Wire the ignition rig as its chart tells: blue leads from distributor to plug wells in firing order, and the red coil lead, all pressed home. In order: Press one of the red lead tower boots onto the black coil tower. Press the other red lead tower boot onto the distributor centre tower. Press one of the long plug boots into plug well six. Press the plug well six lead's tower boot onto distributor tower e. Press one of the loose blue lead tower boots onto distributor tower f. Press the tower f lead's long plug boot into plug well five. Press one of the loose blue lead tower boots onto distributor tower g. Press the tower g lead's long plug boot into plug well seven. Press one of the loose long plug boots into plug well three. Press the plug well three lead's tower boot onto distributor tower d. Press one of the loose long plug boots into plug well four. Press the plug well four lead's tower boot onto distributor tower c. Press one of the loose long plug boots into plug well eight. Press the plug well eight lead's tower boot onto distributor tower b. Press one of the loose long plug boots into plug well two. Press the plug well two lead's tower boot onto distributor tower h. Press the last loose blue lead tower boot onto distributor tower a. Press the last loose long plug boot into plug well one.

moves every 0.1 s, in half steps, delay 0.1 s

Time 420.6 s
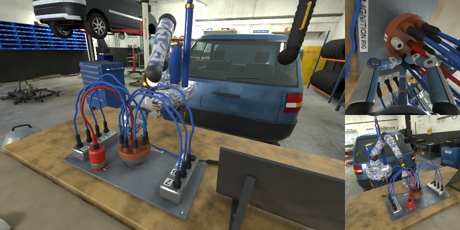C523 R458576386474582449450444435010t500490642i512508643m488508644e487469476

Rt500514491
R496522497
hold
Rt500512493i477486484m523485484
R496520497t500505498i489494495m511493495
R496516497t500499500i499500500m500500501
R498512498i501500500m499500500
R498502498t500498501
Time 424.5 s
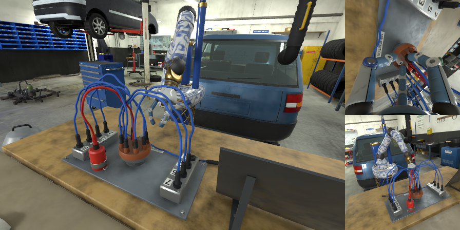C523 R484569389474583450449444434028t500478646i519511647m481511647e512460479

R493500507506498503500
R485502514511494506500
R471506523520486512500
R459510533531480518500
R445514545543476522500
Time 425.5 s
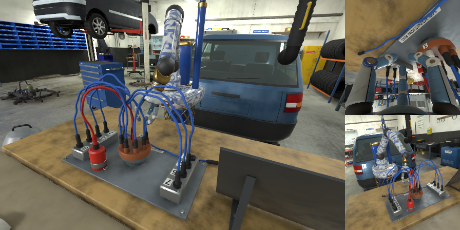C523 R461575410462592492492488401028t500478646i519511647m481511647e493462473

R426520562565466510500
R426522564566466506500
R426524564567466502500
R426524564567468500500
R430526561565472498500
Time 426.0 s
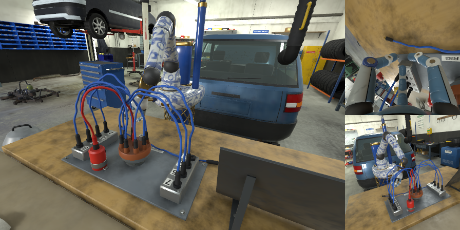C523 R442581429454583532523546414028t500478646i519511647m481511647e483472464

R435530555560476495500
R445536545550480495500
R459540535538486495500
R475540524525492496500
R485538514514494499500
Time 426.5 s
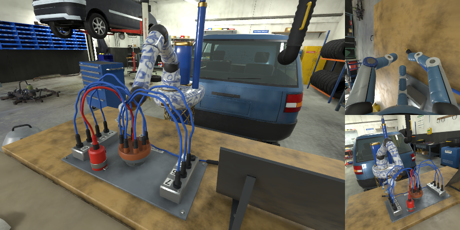C523 R427589442450565557540576449028t500478646i519511647m481511647e476487456

R493530507
R498520502
hold
hold
hold
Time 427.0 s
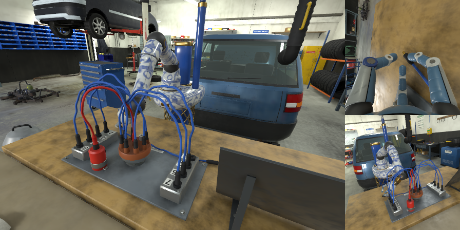C523 R426595443449563559542578453028t500478646i519511647m481511647e475491454

R500500500
hold
R500502500498500500500
R498504502496500497500
R495508503497500495500
R493508503495500495500
R495510503495500495500
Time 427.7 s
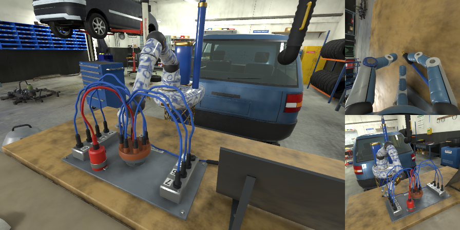C523 R425596444450565557543576451028t500478646i519511647m481511647e474491455

R495510503494500497500
R497510504496500497500
R498510502
R500510500
R500510500
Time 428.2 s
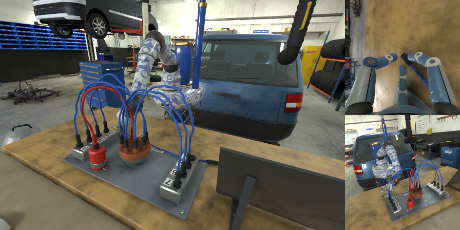C523 R425599444452568555545573449028t500478646i519511647m481511647e473491455

R500510502
R498512502
R498512500
R500510500
R500498500
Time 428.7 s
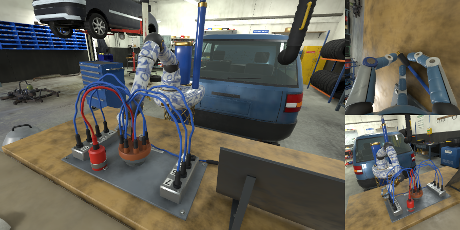C523 R425602444452568555545573449026t500478646i519509646m482510646e473493454

hold
hold
hold
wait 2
R500508502t500504500i496498500m504498500
R500514502t500510500i491495500m509495500
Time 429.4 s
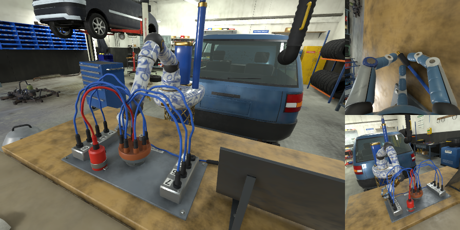C523 R424602444452568555545573449027t500479646i519510646m481511647e473493454

R500512502t500501499i497500499m503500499
Rt500506498i492498497m508498497
Rt500509495i487496493m513496493
Rt500512494i483494491m517494491
Rt500510495
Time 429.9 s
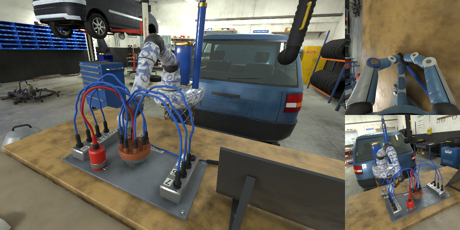C523 R425603444452568555545573449011t500487645i513503645m487504645e473494454

Ri484495492
hold
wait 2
R500488500t500508496
R500472500
R502462502i484495491m517495491
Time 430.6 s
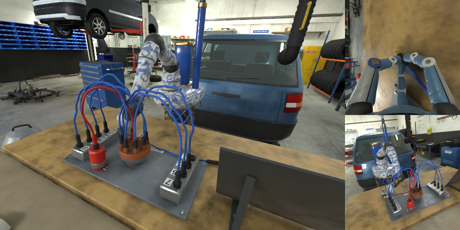C523 R425601444452568555545573449009t500489643i513503645m487504645e473492455

R502464502t500505498i483495491
R500478500
hold
Ri483496491
Ri482496490
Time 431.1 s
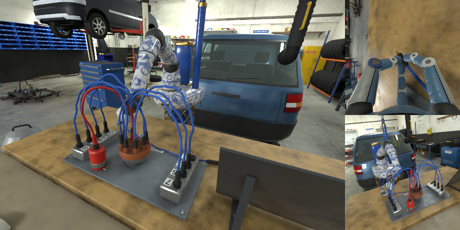C523 R425596444452568555545573449009t500489644i513504645m487504645e473488456

hold
Rm518495490
Rt500504498
hold
hold
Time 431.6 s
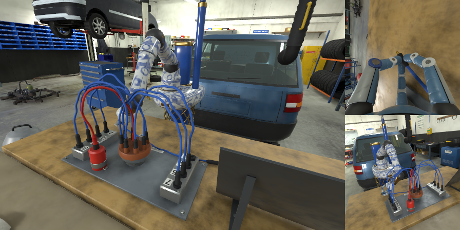C523 R425596444452568555545573449009t500490644i513504645m487505645e473488456

Ri482496490
hold
R502496498
R505490497496500501500i481496490
R510484492489504502500
R517476483481506503500m519495490
R526468470471510503500
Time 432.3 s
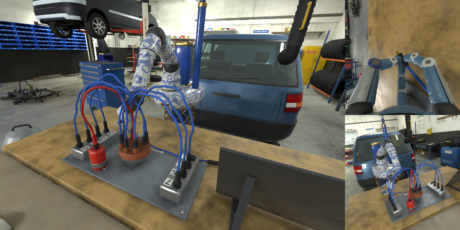C523 R427593442452571551543570442009t500490644i513504645m487505645e475484458

R536458460461514503500t500503499
R545454453451518503500i481497489
R550454448447522503500
R551454444445524500500
R551456444443526498500
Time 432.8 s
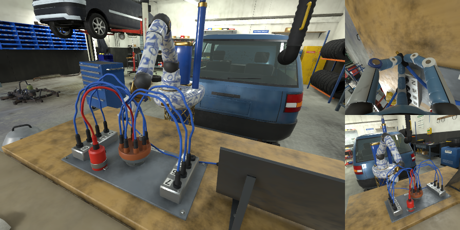C523 R438582428456586524527538412009t500490644i513504645m487505645e482468468

R550456446444526494500m520496489
R552454446445526492500
R553454444445526490500
R553456444445526488500i481497490m519495490
R551458444446526484500t500502499
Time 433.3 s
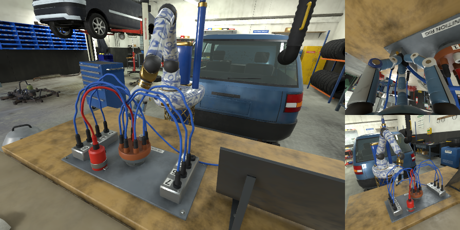C523 R452570412463592488504488401009t500490644i513505645m487505645e489457479

R551458444446526482500i480497489m519495489
R548458446449526481500
R548462446451524479500
R544472449455520480500
R535488453463516481500i480498489
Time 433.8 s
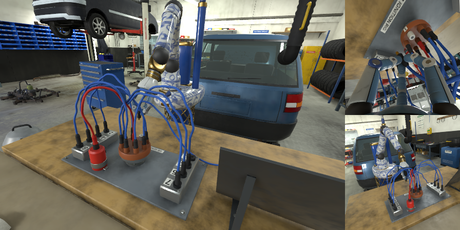C523 R465559396471584454476448418009t500490644i513505645m487505645e497453485

R521506461474512485500t500501499
R510522469483508491500
R502532476491504496500
R497534483494500499500t500501500
R496528489
